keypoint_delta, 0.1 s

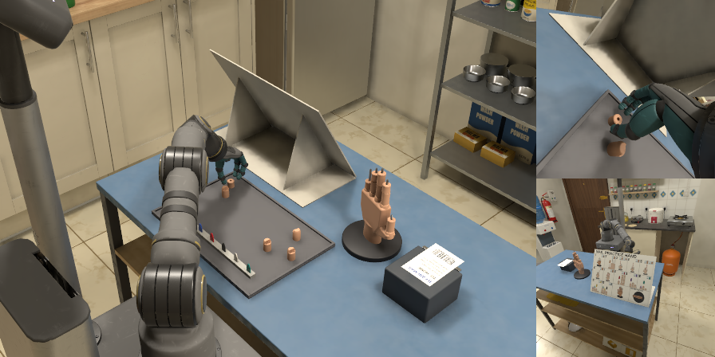R -101 1075 1458, 0 100 0, 76 0 65, 28, tips 13 19 105, 20 60 106, 5 59 106. Base. Camera 1111, 0 59 80, 100 0 0

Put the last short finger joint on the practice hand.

R500512500497500498504499504t500500500i500500500m500500500 B500500500
